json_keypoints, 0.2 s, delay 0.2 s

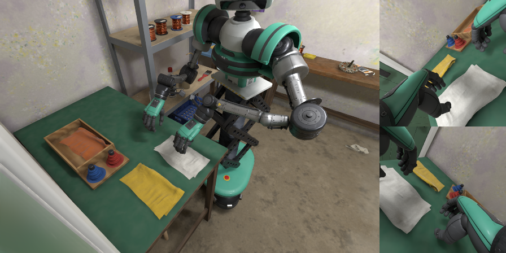R 481 -20 864, 9 3 -100, 89 44 9, 39, tips 15 20 124, 21 74 125, 4 74 125, -13 75 122, -27 76 110. L 438 159 868, 11 1 -99, -99 -5 -11, 40, tips 14 -20 124, 21 -74 125, 4 -75 125, -13 -75 122, -28 -76 109. Base. Camera 711 633 1488, -39 -62 -68, -84 55 -1
{"right": {"points": [470.5, -23.7, 983.3, 454.6, -32.5, 861.0, 507.6, -6.6, 866.6], "thumb": [14.9, 19.8, 124.1], "index": [21.2, 74.1, 125.4], "middle": [4.1, 74.1, 125.2], "ring": [-12.6, 74.7, 121.5], "little": [-27.1, 76.3, 109.5]}, "left": {"points": [424.8, 158.2, 987.0, 408.5, 157.5, 864.4, 467.8, 160.6, 871.1], "thumb": [14.5, -19.7, 124.2], "index": [21.0, -74.4, 125.1], "middle": [4.2, -74.5, 125.2], "ring": [-12.7, -74.8, 121.7], "little": [-27.7, -76.5, 109.4]}, "base": [0.0, 0.0, 0.000]}

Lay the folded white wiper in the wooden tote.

{"right": {"points": [423.8, 26.5, 966.6, 404.9, 15.4, 844.9, 456.8, 44.1, 848.8], "thumb": [15.0, 19.6, 124.2], "index": [21.1, 73.9, 125.4], "middle": [4.1, 74.1, 125.1], "little": [-27.1, 76.5, 109.5]}, "left": {"points": [380.9, 206.5, 971.1, 360.5, 205.3, 849.1, 420.0, 211.4, 853.8], "thumb": [14.6, -19.5, 124.2], "index": [21.0, -74.5, 125.1], "middle": [4.3, -74.6, 125.1], "little": [-27.7, -76.7, 109.4]}}
